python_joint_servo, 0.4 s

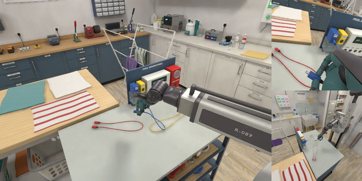R joints -23 93 35 -14 -58 60, 646 241 172, 9 36 -93, 90 -42 -8, 0, tips 18 36 105, 19 58 103, 7 33 70, -8 29 64, -17 31 56. Torso joints 710. Base. Camera 87 557 708, 74 -41 -53, -51 -86 -4
arm.servo_j([-0.406, 1.631, 0.035, -0.252, -1.015, 1.050])
arm.gripper.move(0.000)
arm.move_thumb(0.018, 0.036, 0.105)
arm.move_index(0.019, 0.058, 0.103)
arm.move_middle(0.007, 0.033, 0.070)
arm.move_ring(-0.008, 0.029, 0.064)
arm.move_little(-0.017, 0.031, 0.056)
torso.move(0.710)
base.move(0.000, 0.000, 0.000)

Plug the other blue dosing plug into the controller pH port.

arm.servo_j([-0.280, 1.635, 0.057, -0.345, -1.096, 1.249])
arm.move_thumb(0.020, 0.058, 0.087)
arm.move_index(0.023, 0.039, 0.090)
arm.move_middle(0.007, 0.033, 0.069)
arm.move_ring(-0.008, 0.028, 0.062)
